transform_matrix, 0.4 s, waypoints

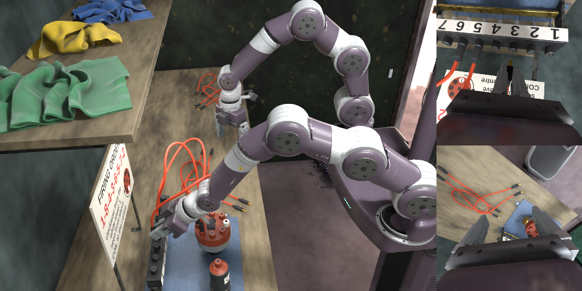R 429 -262 1104, 0 0 -100, -64 77 0, 93. L 675 45 1026, 71 -16 -68, 22 98 0, 14. Base. Camera 507 777 1831, -2 -81 -58, -100 7 -6
right matrix: -0.770 -0.638 0.003 0.429 -0.638 0.770 0.004 -0.262 -0.005 0.001 -1.000 1.104; gripper: 0.093
left matrix: -0.667 0.217 0.712 0.675 0.147 0.976 -0.160 0.045 -0.730 -0.002 -0.683 1.026; gripper: 0.014
base: 0.000 0.000 0.000

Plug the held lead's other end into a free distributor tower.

right matrix: -0.770 -0.638 0.003 0.429 -0.638 0.770 0.004 -0.261 -0.005 0.001 -1.000 1.105
left matrix: -0.668 0.217 0.712 0.675 0.147 0.976 -0.159 0.048 -0.730 -0.002 -0.684 1.005; gripper: 0.000
